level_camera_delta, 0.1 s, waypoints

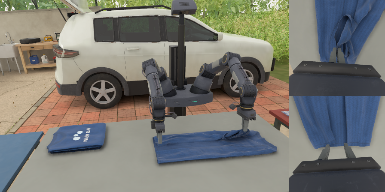R 52 678 1004, 0 100 0, 10 0 -100, 47. L 536 639 1008, 1 100 -9, -10 9 99, 4. Base. Camera 747, -2 38 93, 100 5 0

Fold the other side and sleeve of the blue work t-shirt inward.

R500500500 L502463527496500500497 B500500500
